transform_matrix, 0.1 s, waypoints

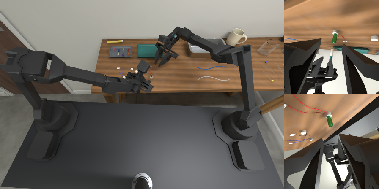R 401 -66 89, -57 51 -64, -71 -70 7, 28. L 294 -4 65, 66 -42 -62, 55 83 3, 36. Camera -140 3 640, 50 2 -86, 5 -100 0
right matrix: 0.417 -0.708 -0.570 0.401 -0.495 -0.703 0.511 -0.066 -0.762 0.069 -0.644 0.089; gripper: 0.028
left matrix: -0.509 0.551 0.662 0.294 0.361 0.834 -0.417 -0.004 -0.782 0.026 -0.623 0.065; gripper: 0.036

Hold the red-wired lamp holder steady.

right matrix: 0.426 -0.682 -0.595 0.399 -0.473 -0.728 0.496 -0.064 -0.771 0.071 -0.633 0.083
left matrix: -0.493 0.563 0.663 0.296 0.366 0.826 -0.429 -0.006 -0.789 0.031 -0.613 0.059
